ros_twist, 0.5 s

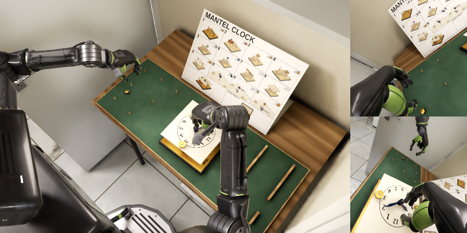R 495 -60 148, 0 0 -100, 20 98 0, 26, tips 15 26 124, 23 67 125, 6 68 125, -10 40 66, -22 39 59. L 498 297 132, 0 0 -100, -100 0 0, 35, tips 15 -22 124, 24 -72 125, 6 -72 125, -10 -40 66, -21 -39 60. Base. Camera 153 -343 1007, 32 39 -87, 68 -73 -8

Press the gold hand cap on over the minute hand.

right_twist: {linear: {x: 0.000, y: -0.056, z: 0.007}, angular: {x: 0.00, y: 0.00, z: 0.00}}
right_gripper: {position: 0.026}
right_thumb: {thumb_x: 0.000, thumb_y: 0.000, thumb_z: 0.000}
right_index: {index_x: 0.000, index_y: 0.000, index_z: 0.000}
right_middle: {middle_x: 0.000, middle_y: 0.000, middle_z: 0.000}
right_ring: {ring_x: 0.000, ring_y: 0.000, ring_z: 0.000}
right_little: {little_x: 0.000, little_y: 0.000, little_z: 0.000}
left_twist: {linear: {x: 0.000, y: -0.001, z: 0.000}, angular: {x: 0.00, y: 0.00, z: 0.00}}
left_gripper: {position: 0.035}
left_thumb: {thumb_x: 0.000, thumb_y: 0.000, thumb_z: 0.000}
left_index: {index_x: 0.000, index_y: 0.000, index_z: 0.000}
left_middle: {middle_x: 0.000, middle_y: 0.000, middle_z: 0.000}
left_ring: {ring_x: 0.000, ring_y: 0.000, ring_z: 0.000}
left_little: {little_x: 0.000, little_y: 0.000, little_z: 0.000}
cmd_vel: {linear: {x: 0.000, y: 0.000}, angular: {z: 0.000}}
